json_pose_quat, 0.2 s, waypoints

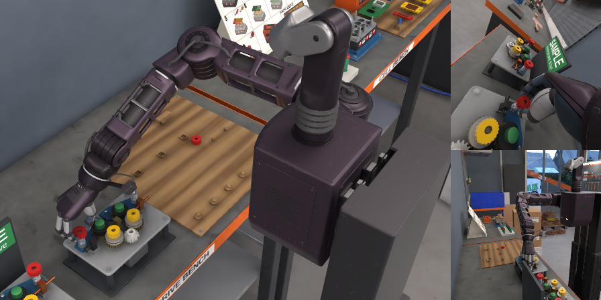R 441 192 999, 0 0 -100, 29 96 0, 19, tips 8 24 104, 21 54 105, 5 56 105, -8 34 50, -18 34 45. Base. Camera -275 717 1990, 42 -61 -67, -81 -59 3
{"arm": {"position": [0.441, 0.192, 0.999], "rotation": [0.001, -0.147, -0.989, 0.000], "gripper": 0.019, "thumb": [0.008, 0.024, 0.104], "index": [0.021, 0.054, 0.105], "middle": [0.005, 0.056, 0.105], "ring": [-0.008, 0.034, 0.050], "little": [-0.018, 0.034, 0.045]}, "base": [0.000, 0.000, 0.000]}

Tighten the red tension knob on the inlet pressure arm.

{"arm": {"position": [0.442, 0.192, 0.998], "rotation": [0.004, -0.264, -0.964, 0.000], "gripper": 0.004, "thumb": [0.018, 0.055, 0.090], "index": [0.018, 0.037, 0.099], "middle": [0.005, 0.039, 0.098], "ring": [-0.009, 0.034, 0.048], "little": [-0.017, 0.034, 0.044]}}
